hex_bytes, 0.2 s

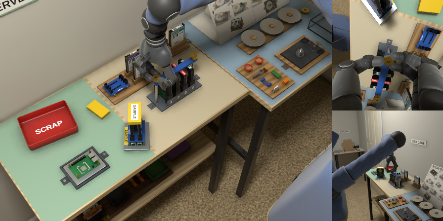R -29 1047 932, 0 100 1, -77 0 64, 12, tips 0 -18 157, 15 15 158, -15 16 158. Camera 1170, 0 79 61, 100 0 0

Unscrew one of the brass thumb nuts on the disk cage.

8038068007FC806526FFF8007F481380080880C80080A80C
